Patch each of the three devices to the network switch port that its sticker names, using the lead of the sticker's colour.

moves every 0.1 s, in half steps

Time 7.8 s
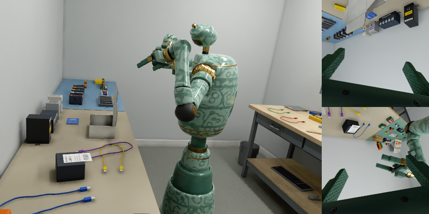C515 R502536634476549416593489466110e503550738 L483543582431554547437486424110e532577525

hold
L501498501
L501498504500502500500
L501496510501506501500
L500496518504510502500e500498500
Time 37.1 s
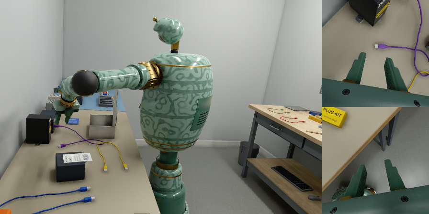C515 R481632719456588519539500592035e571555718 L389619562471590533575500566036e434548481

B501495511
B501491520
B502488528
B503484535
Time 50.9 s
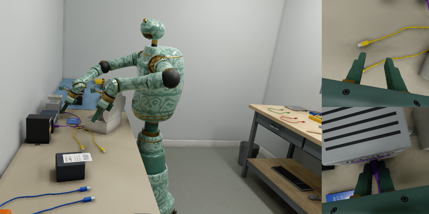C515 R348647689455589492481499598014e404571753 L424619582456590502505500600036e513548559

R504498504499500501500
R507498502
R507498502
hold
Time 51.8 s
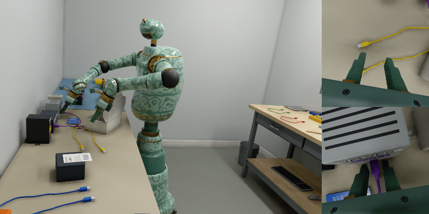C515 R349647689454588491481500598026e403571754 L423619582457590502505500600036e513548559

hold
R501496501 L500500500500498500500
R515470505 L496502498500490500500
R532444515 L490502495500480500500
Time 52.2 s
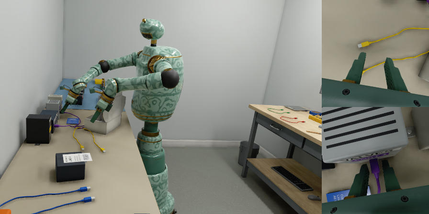C515 R349646689454588491481500598026e403570756 L423619582457590501504500600036e513549559

R542434541501504499503 L485504492500470500500
R546440569501510499505 L481506490500464500500
R543458593500514497500e508472597 L481508490500462500500
R538478608500516497503 L481508490500462500500
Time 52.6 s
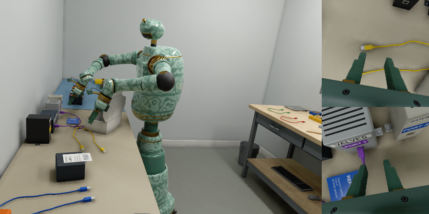C515 R359633702454588494486500599031e403561771 L419621580458590490478500598036e508553558

R534488614500516497500 L481508490500462500500
R534488614501516499500 L481506488500462500500
R534488614501516499500 L481506488500462500500
R534488614500518497500 L482508489500460500500
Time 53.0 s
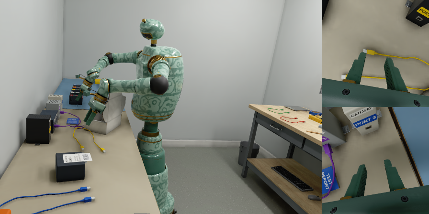C515 R365631722454589498496500600034e409558791 L416622578461590480456500590036e501558559

R533488615500518497500 L481508490500460500500
R533490615501518499503 L482508492501462499500
R534490614500516500500 L484506491501462499500
R534488614499516499500 L484508488500462500500
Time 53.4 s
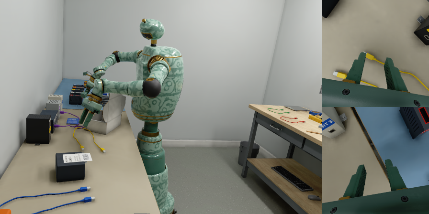C515 R373628748455589504509500600037e422555809 L411624575470590470430500571036e492563561

R535488611500516497500 L484508491500460500500
R531490604501516499500 L482508492500460500500
R525492585501514499500 L482508492500462500500
R519494561501510499500 L484508491500462500500
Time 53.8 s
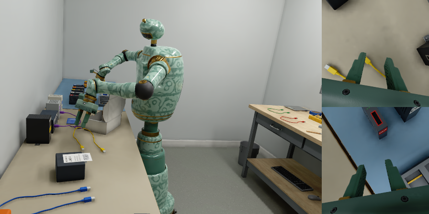C515 R380626767456590508519501598037e439552822 L408626574478590463414500552036e484567563

R509496532 L484506491500462500500
L484508491500462500500
L482508492500462500500
R500500500 L482508492500462500500
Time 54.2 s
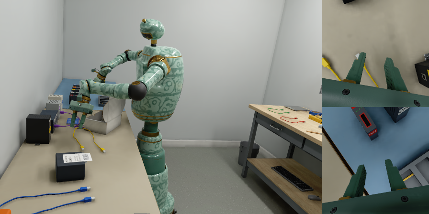C515 R381626773457590510522500598037e442551824 L404628572489590458404500526036e476570567

L483506493500462500500
L485508495501462501500
L483508493501462501500
L483508493500460500500
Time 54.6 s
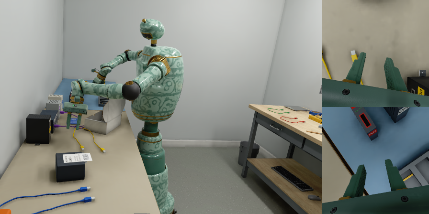C515 R381626773457590510522500598037e442551824 L401630571500590457400500499036e468571571

L483506493500460500500
L485506495500462500500
L485508495500464500500
L483508496500466500500e462490523
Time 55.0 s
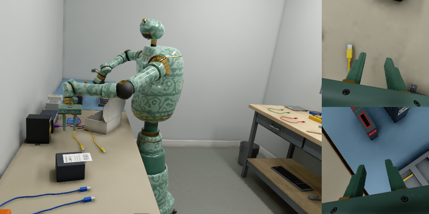C515 R381626773457590510522500598037e442551824 L397632569514590459405500468036e459572577

L487508501500472500500e464470516
L490502498500480500500e470456508
L496498496500488500500e484468503
hold
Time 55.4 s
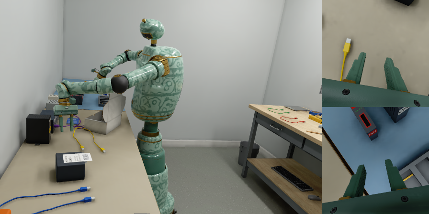C515 R381626773457590510522500598037e442551824 L395632569521590462412500453036e453565580

hold
hold
B497498500
B488494499
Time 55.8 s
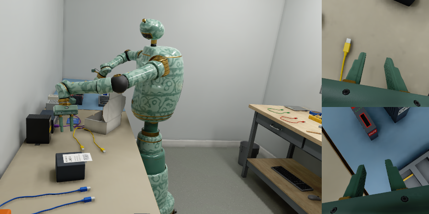C515 R381626773457590510522500598037e443551825 L395632569521590462412500453036e453565580

B476488498
B467483496
R507496505499500501500 B464481496
B468483497
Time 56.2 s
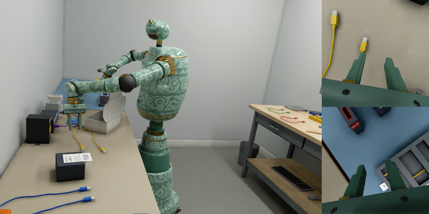C515 R393626783457590510523500597037e454551834 L405632579520590462411500454036e463565589

B478488498
hold
hold
hold
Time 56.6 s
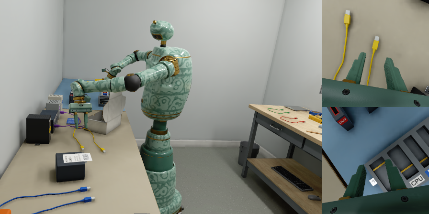C515 R398626788457590510523500597037e460551838 L409632583520590461411500454036e467565593

hold
hold
hold
hold
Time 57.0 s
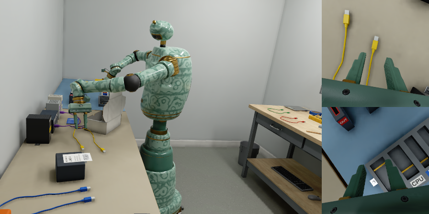C515 R398626787457590510523500597037e459551838 L409632583520590461411500454036e467565593

L500504497
L506524492
L511548485
L513568478
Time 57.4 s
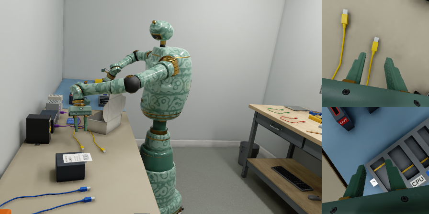C515 R398626787457590510523500597037e459551838 L410637581521590462411501454036e467568593

L513576475501502501500
L513568478
L512554481
L509540484
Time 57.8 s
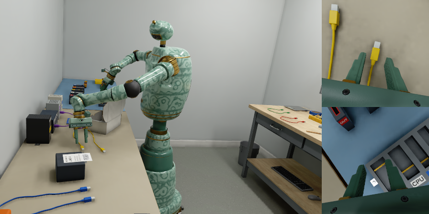C515 R398626787457590510523500597037e459551838 L412651576520590462411501455036e468574596

L506532486
L502518493
L501506499
hold
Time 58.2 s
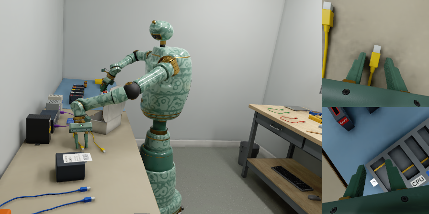C515 R398626787457590510523500597037e459551838 L413656575520590462411501455036e468576597

hold
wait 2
L500498500500500500464
hold
hold
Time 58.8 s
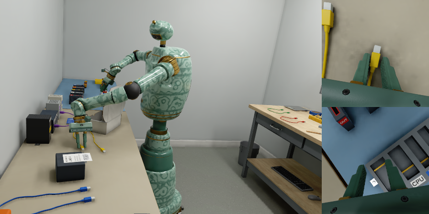C515 R398626787457590510523500597037e459551838 L413656575520590462411500455014e468576597

hold
hold
hold
L501484501
L500454506
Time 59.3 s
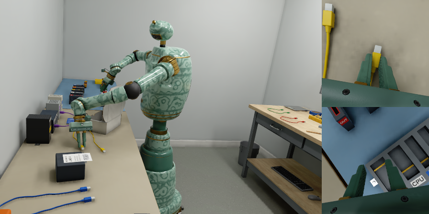C515 R398626787457590510523500597037e459551838 L413654575520590462411500455014e468576596

L498424510500502500500
L499404511500504500500
L502392511500512500500
L506388510500522500500
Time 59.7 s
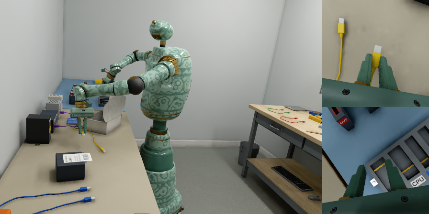C515 R398626787457590510523500597037e459551838 L412637577517590461409499459014e472567589

L515400511500528497500e532446464
L522420510500534497500
L525442513501536499500
L529460514500538500500
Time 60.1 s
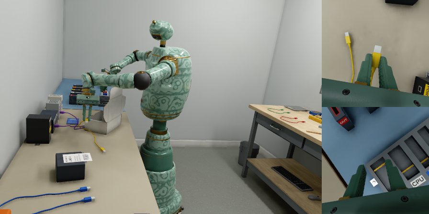C515 R398626787457590510523500597037e459551838 L416618580507591458401500484014e480559582

L530474516500538500500
L530484516500538500500
L532490517501538499500
L532494517501538499500
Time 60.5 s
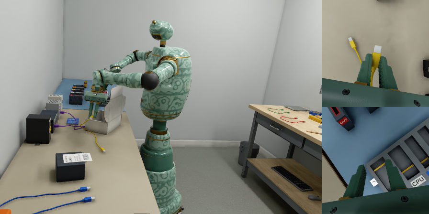C515 R398626787457590510523500597037e459551838 L423615583495591458401500512014e490557577

L533498519500538500500
L531500520500538500500
L531504520500538500500
L533508519500538500500
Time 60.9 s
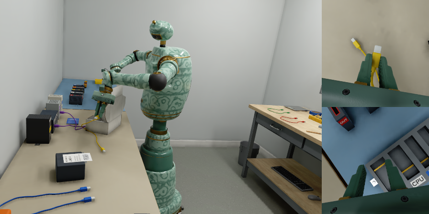C515 R398626787457590510523500597037e459551838 L428615586485591461406500535014e500556574

L533512519500538500500
L531518520501538499500
L531530520501536499500
L530540519500536500500
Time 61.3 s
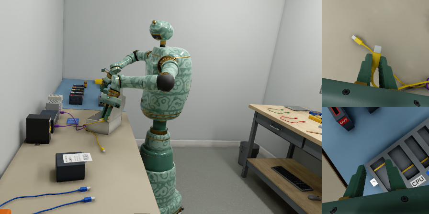C515 R398626787457590510523500597037e459551838 L436621591474591467421500562014e510556572

L527548519500534500500
L523552514500528500500
L516540509500520500500
L508520506
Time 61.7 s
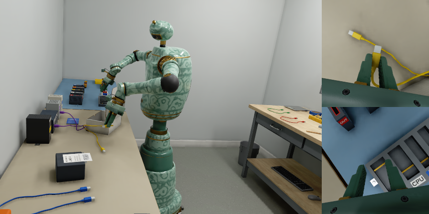C515 R398626787457590510523500597037e459551838 L440630593469591472434500575014e515556572

hold
L500500500
hold
B500502498
B500507493
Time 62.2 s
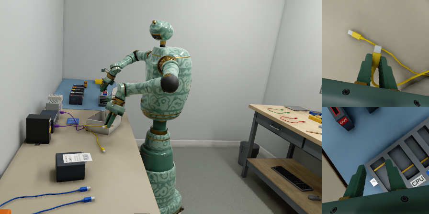C515 R398626787457590510524500597037e460551838 L440630593469591473434500575014e515556571

B500515484
B499524476
B499532468
B500538462
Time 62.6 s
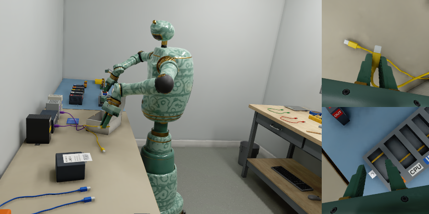C515 R405626786458590513529500596037e470551832 L435630590467591474439500579014e508556563

B500544456
B500549451
B500552447
B501554445
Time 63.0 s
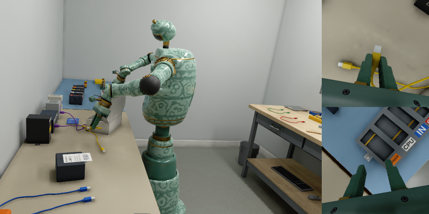C515 R420626781460590518542500591037e490551818 L422630583464591479450500587014e491556546

B501555444
B501555445
B500553447
B500549450
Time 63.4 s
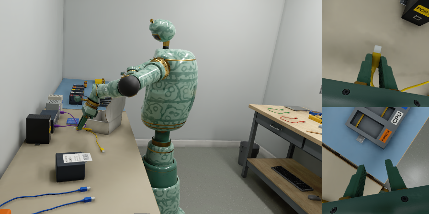C515 R438625772464590525558500582037e511551799 L405630576461591486466500594014e469556530

B500545454
B500539460
B500533467
B500526474
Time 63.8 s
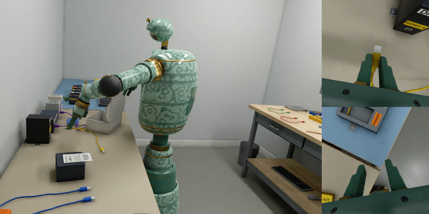C515 R448625765467590529566500575037e525551782 L393630574460591490477500597014e451556521

B499518482
B499509491
hold
hold
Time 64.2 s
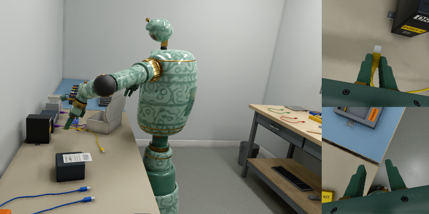C515 R450626764468590530568500573037e529551777 L391630574460591491479500598014e446556518

hold
hold
hold
hold
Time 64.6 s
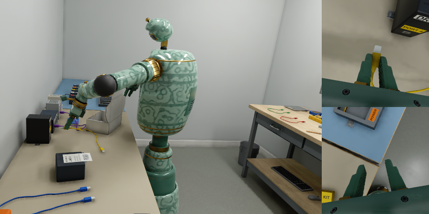C515 R450625764468590530568500573037e529551777 L391630574460591491479500598014e446556518

hold
L494502527
L487508554
L480512582
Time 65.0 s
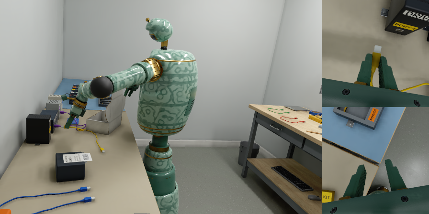C515 R450625764468590530568500573037e529551777 L390631581460591491479500598014e442559522

L474514598
L474514603500502500500
L474514603
L475514605
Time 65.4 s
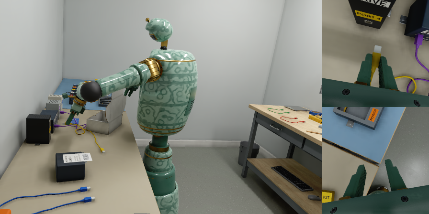C515 R450626764468590530568500573037e528551777 L384635603460591491480501598014e428569537

L475514605e446528593
L475512605
L474512603
L476514602
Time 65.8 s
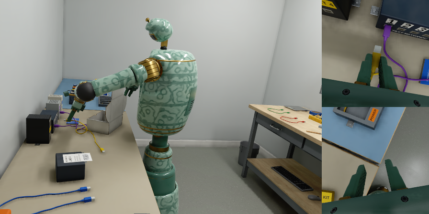C515 R450626764468590530568500573037e528551777 L379638625460591491480501598014e418574558

L476514596
L480510580501502501500
L485506559
L493502531
